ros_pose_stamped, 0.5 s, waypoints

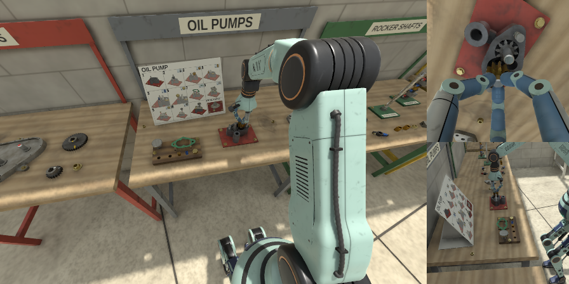R 538 -87 102, 0 0 -100, 99 -12 0, 7, tips 0 -12 146, 11 6 147, -9 6 146. Base. Camera 47 191 633, 59 -16 -79, -25 -97 0
pose: {position: {x: 0.5382, y: -0.0868, z: 0.1016}, orientation: {x: -0.749, y: -0.662, z: -0.001, w: 0.000}}
gripper: {position: 0.0074}
thumb: {thumb_x: 0.0000, thumb_y: -0.0119, thumb_z: 0.1460}
index: {index_x: 0.0105, index_y: 0.0061, index_z: 0.1467}
middle: {middle_x: -0.0093, middle_y: 0.0059, middle_z: 0.1460}
base: {forward: 0.0000, left: 0.0000, turn_left: 0.000}

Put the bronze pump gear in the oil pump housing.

pose: {position: {x: 0.5369, y: -0.0869, z: 0.0987}, orientation: {x: -0.749, y: -0.662, z: -0.001, w: 0.000}}
gripper: {position: 0.0129}
thumb: {thumb_x: 0.0000, thumb_y: 0.0082, thumb_z: 0.1341}
index: {index_x: -0.0155, index_y: -0.0099, index_z: 0.1267}
middle: {middle_x: 0.0153, middle_y: -0.0083, middle_z: 0.1272}
